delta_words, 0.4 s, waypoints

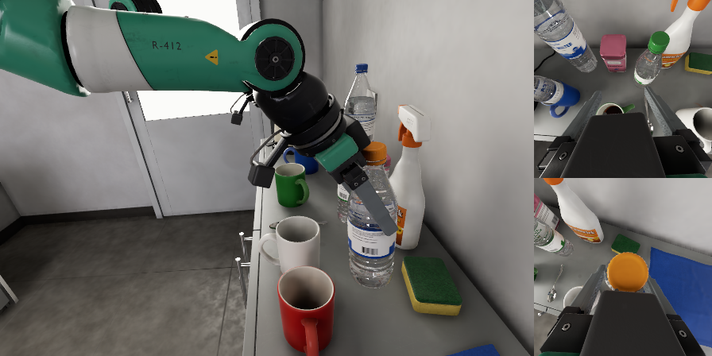R 122 228 320, 51 85 11, 21 0 -98, 63. L 74 230 615, 61 79 7, 11 0 -99, 80. Base. Camera 414, -4 46 89, 100 10 0

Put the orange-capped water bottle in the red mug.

R left 64 up 45 near 25 cw 2 tipright 2 close 13 L right 8 down 1 near 50 cw 11 tipleft 7 B500500500
